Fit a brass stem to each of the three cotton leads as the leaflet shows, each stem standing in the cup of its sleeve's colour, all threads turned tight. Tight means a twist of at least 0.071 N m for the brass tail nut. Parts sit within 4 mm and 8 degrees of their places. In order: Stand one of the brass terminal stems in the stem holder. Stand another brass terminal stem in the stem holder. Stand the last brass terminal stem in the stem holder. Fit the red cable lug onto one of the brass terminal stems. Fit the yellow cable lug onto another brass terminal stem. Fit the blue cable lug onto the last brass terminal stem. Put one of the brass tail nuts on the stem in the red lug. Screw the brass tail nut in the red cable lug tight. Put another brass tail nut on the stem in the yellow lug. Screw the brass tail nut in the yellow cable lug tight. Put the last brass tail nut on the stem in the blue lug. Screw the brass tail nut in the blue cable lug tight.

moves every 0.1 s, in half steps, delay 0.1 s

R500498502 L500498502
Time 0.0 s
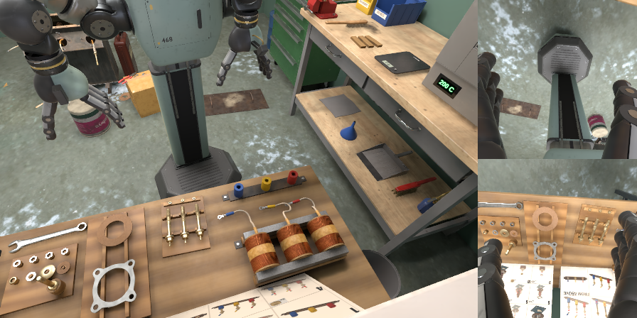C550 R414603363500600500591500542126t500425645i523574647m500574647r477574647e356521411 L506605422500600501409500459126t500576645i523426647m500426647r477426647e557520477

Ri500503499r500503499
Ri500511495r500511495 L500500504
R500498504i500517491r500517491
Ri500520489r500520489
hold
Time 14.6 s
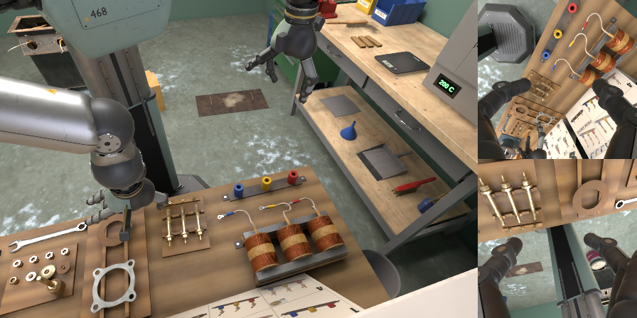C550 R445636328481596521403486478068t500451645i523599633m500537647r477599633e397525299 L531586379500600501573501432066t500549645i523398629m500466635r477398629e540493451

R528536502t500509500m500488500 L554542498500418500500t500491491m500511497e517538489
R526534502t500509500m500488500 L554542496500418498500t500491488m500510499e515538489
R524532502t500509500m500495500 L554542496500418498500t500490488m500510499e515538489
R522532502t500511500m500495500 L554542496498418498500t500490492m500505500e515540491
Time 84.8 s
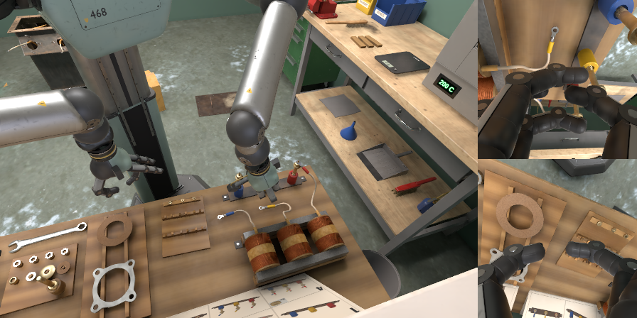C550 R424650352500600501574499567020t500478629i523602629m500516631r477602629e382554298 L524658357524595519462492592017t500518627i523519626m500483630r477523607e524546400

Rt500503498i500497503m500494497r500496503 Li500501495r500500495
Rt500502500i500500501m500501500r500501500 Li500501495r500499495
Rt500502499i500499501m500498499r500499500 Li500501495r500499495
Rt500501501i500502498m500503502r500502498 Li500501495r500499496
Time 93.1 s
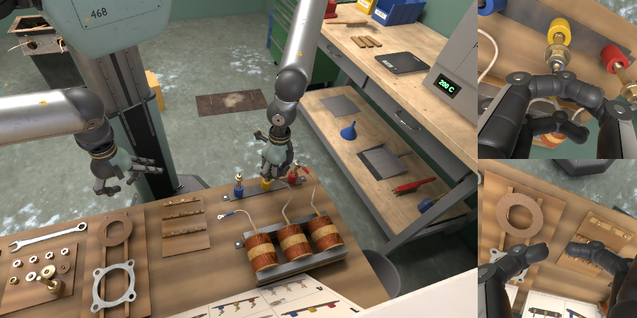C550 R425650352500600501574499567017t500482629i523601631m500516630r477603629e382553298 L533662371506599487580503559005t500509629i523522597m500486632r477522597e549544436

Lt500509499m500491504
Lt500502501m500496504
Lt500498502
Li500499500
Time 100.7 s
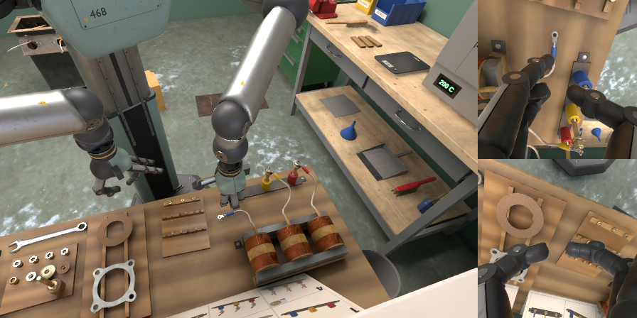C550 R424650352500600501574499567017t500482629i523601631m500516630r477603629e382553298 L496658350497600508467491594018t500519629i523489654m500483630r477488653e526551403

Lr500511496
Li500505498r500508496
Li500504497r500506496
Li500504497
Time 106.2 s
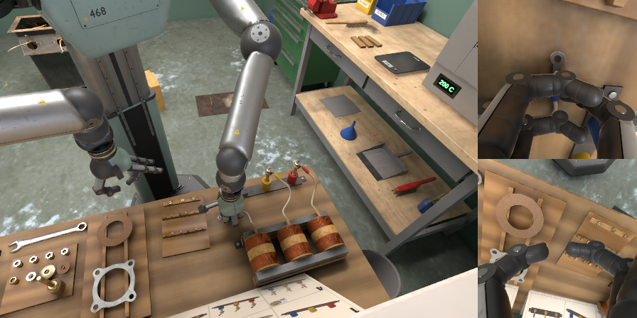C550 R424650352500600501574499567017t500482629i523601631m500516630r477603629e382553298 L496689352498600508466492594003t500508630i523522598m500488630r477522597e515571401

Lt500482489
Lt500482489
Lt500482489
hold
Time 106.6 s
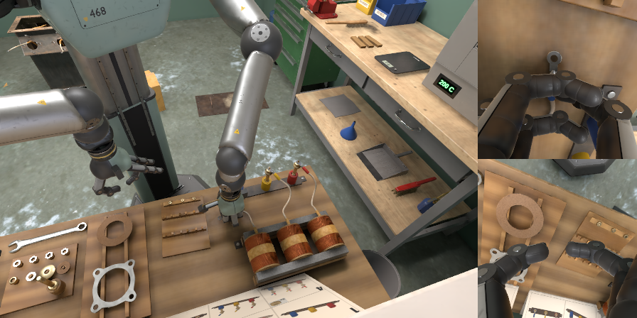C550 R424650352500600501574499567017t500482629i523601631m500516630r477603629e382553298 L496689352498600508466492594002t500505630i523522598m500485631r477522597e515571401

hold
L504492502
L508476503500502500500
L510466505502510500500
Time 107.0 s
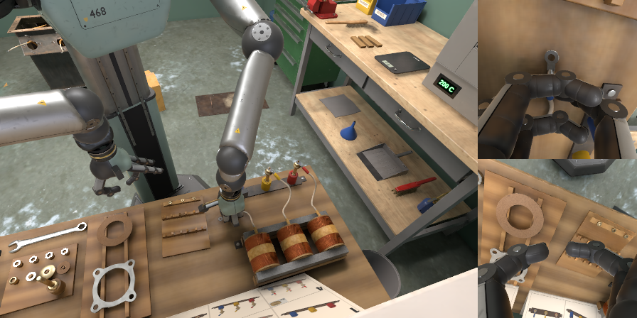C550 R424650352500600501574499567017t500482629i523601631m500516630r477603629e382553298 L497688352498600508466492594003t500503631i523522598m500483633r477522597e516570402

L508464505506520498500
L508466503508530497500
L508470499508534497500e482470473
L512472497508536497500
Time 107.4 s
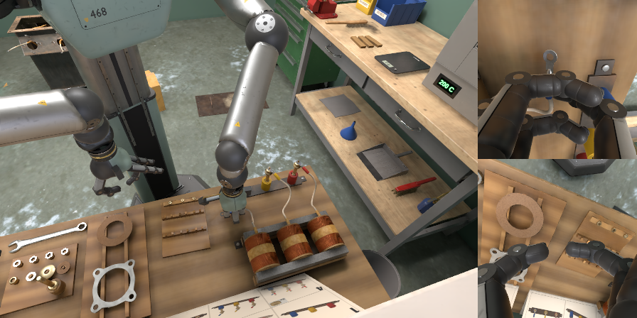C550 R424650352500600501574499567017t500482629i523601631m500516630r477603629e382553298 L499681352501599512483488598002t500502631i523522598m500481634r477522597e517565400

L510472497508536497500
L510472499510536495500
L510472501508534495500
L510472503506534500500
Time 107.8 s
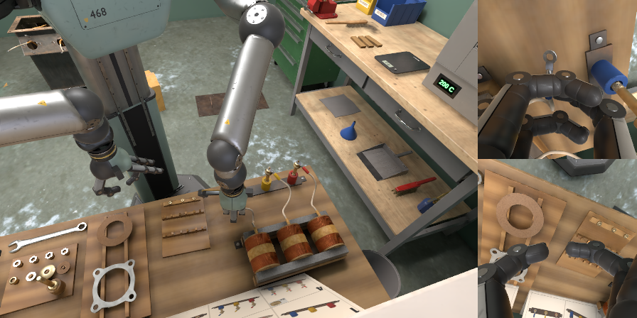C550 R425650352500600501574499567017t500482629i523601631m500516630r477603629e382553298 L502676351507598517509482598003t500502631i523522598m500481634r477522597e514559395

L508470505504536502500
L509468507500536506500
L513466509497534510500
L511466511495534512500e536460517
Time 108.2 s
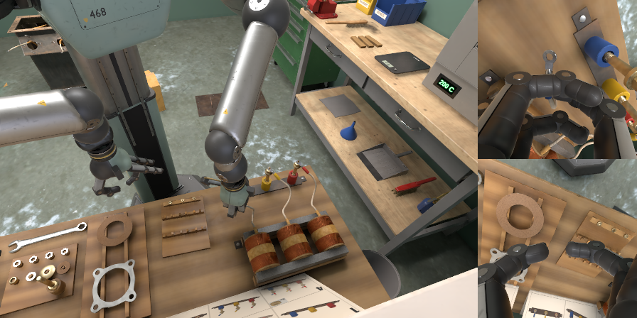C550 R424650352500600501574499567017t500482629i523601631m500516630r477603629e382553298 L504669352509598516535482592003t500501631i523522598m500481634r477522597e515553395

L509466511495534512500e532458517
L509468513497534512500
L511472517497534512500
L514474523497534512500
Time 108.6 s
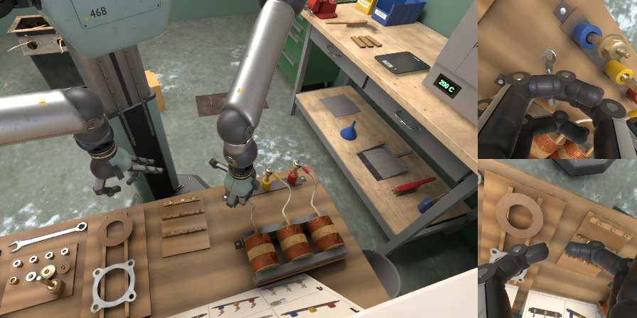C550 R425650352500600501574499567017t500482629i523601631m500516630r477603629e382553298 L506662354503599512559489580004t500502631i523522598m500480634r477522597e523544399

L514478527497534512500
L512484529497532510500
L510488527499528510500
L506492522499520508500e522504524
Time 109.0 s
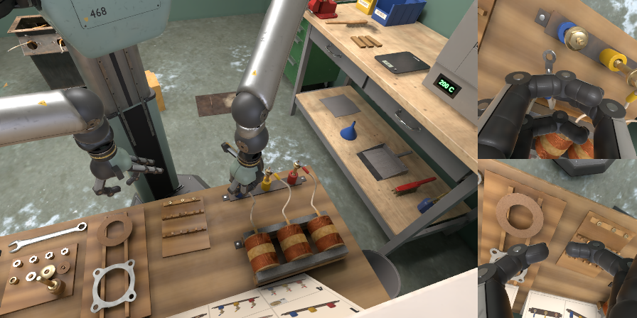C550 R425650352500600501574499567017t500482629i523601631m500516630r477603629e382553298 L509658359498600509578496563003t500501631i523522598m500480634r477522597e530538405

L503498518497514506500e522512524
L501500512496508504500
hold
hold
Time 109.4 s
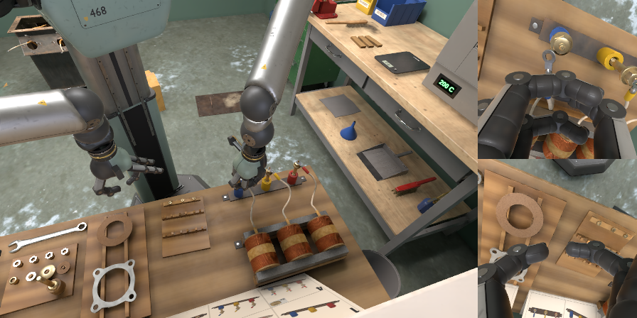C550 R425650352500600501574499567017t500482629i523601631m500516630r477603629e382553298 L509658362494600508583501555003t500501631i523522598m500480634r477522597e535538410

hold
L503500508491500509500
L507500513481498518500
L510500519476496524500
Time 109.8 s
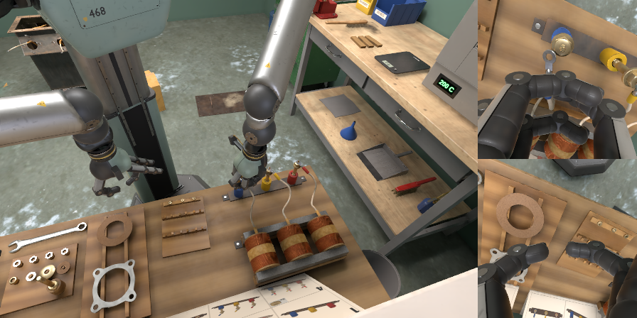C550 R424650352500600501574499567017t500482629i523601631m500516630r477603629e382553298 L509658362490599503583506555003t500501631i523522598m500480634r477522597e536539413

L510500519476496524500
L507506513485498513500
L500510506
L496510500502500496500
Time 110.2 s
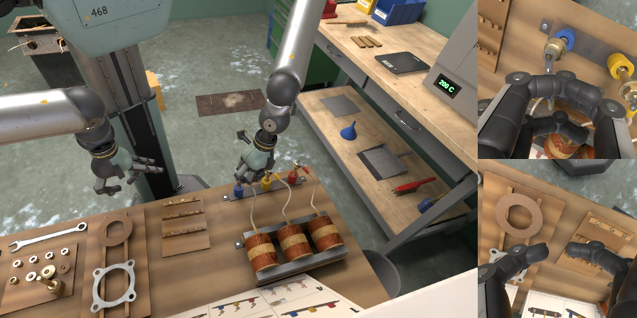C550 R425650353500600500574500567017t500482629i523601631m500516630r477603629e382553298 L511659365478597490580524555003t500501631i523522598m500480634r477522597e545541428

L498510498503500494500
L498510500503500494500
L500508504503500494500
hold
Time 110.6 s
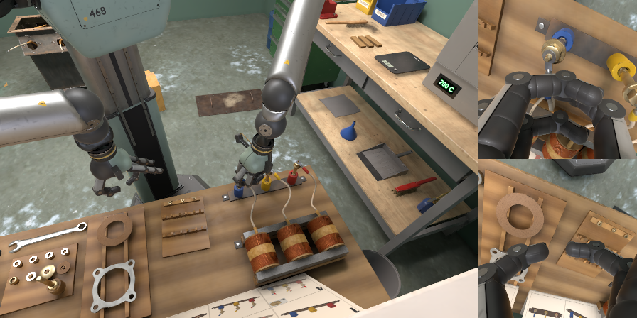C550 R424650352500600501574499567017t500482629i523601631m500516630r477603629e382553298 L511662364482598493581519556004t500502631i523522598m500480634r477522597e544543425

hold
hold
hold
hold
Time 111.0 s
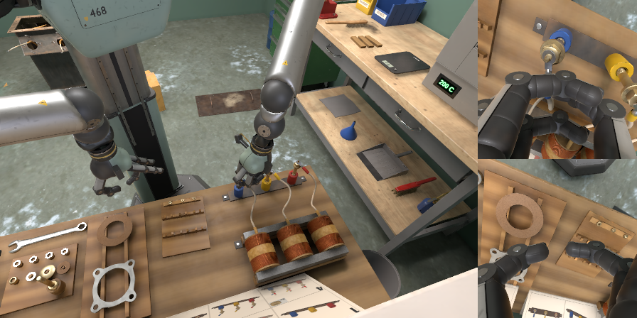C550 R425650352500600501574499567017t500482629i523601631m500516630r477603629e382553298 L511662365482598493581518556003t500501631i523522598m500480634r477522597e544543424

hold
L498500502
hold
hold
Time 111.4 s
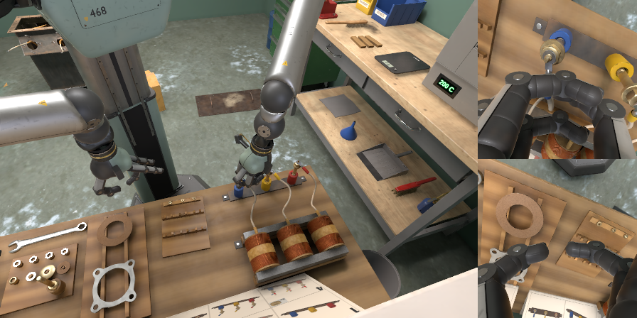C550 R425650352500600501574499567017t500482629i523601631m500516630r477603629e382553298 L511662365483598493581518556004t500501631i523522598m500480634r477522597e543543424

hold
Lt500511502m500491501
Lm500487504
Lt500509500m500488504
